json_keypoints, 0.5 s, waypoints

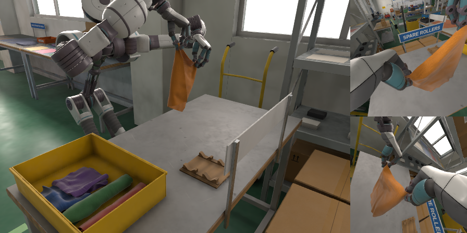R 683 6 1266, 19 -13 -97, 55 83 0, 0, tips 21 49 153, 32 61 155, 6 60 154. L 657 199 1141, -2 -37 -93, -100 5 0, 0, tips 20 -47 153, 31 -61 154, 6 -59 153. Base. Camera 1429 -954 1465, -57 71 -42, 78 63 1
{"right": {"points": [660.4, 20.9, 1382.6, 677.5, -2.8, 1265.8, 688.6, 13.9, 1265.7], "thumb": [21.2, 49.2, 153.2], "index": [32.0, 61.4, 154.7], "middle": [5.9, 59.7, 153.6]}, "left": {"points": [659.6, 243.3, 1252.3, 646.7, 199.8, 1140.8, 666.7, 198.7, 1140.7], "thumb": [19.5, -46.7, 153.3], "index": [31.1, -60.6, 154.3], "middle": [5.7, -59.0, 153.5]}, "base": [0.0, 0.0, 0.000]}

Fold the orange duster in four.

{"right": {"points": [659.4, 9.8, 1364.2, 663.3, -11.3, 1245.7, 678.6, 1.5, 1245.6], "thumb": [24.6, 76.8, 140.9], "index": [28.8, 42.3, 145.3], "middle": [6.8, 53.1, 148.9]}, "left": {"points": [651.5, 235.8, 1266.3, 639.1, 206.7, 1150.1, 659.1, 205.4, 1150.0], "thumb": [24.9, -76.9, 140.8], "index": [28.2, -41.3, 145.1], "middle": [6.7, -51.0, 148.9]}, "base": [0.2, 0.0, 0.000]}
